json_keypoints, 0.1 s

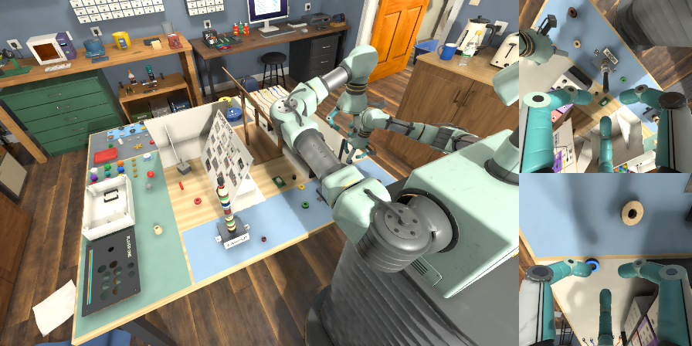R 574 -238 61, 15 7 -99, 48 86 13, 41, tips 0 -30 133, 24 14 132, -24 14 132. L 461 -50 345, 0 0 -100, -97 25 0, 42, tips 0 30 132, 25 -14 132, -25 -14 132. Base. Camera -75 504 857, 66 -27 -70, -42 -91 -5
{"right": {"points": [555.8, -246.0, 179.1, 558.8, -264.0, 56.7, 588.3, -211.4, 64.8], "thumb": [0.0, -29.6, 133.3], "index": [24.2, 13.9, 132.3], "middle": [-24.1, 13.9, 132.1]}, "left": {"points": [460.7, -50.0, 465.2, 430.5, -42.2, 345.2, 490.6, -57.7, 345.2], "thumb": [0.0, 29.8, 132.4], "index": [25.2, -14.4, 132.4], "middle": [-24.7, -14.0, 132.2]}, "base": [0.0, 0.0, 0.000]}

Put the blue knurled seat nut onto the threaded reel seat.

{"right": {"points": [585.8, -255.4, 168.6, 572.9, -279.6, 47.6, 607.4, -227.2, 49.7], "thumb": [0.0, -29.9, 133.4], "index": [25.9, 14.5, 132.8], "middle": [-25.7, 15.1, 132.5]}, "left": {"points": [460.8, -49.7, 465.2, 430.5, -41.9, 345.2, 490.7, -57.5, 345.1], "thumb": [0.0, 30.5, 132.4], "index": [25.3, -14.4, 132.4], "middle": [-24.7, -14.1, 132.1]}}
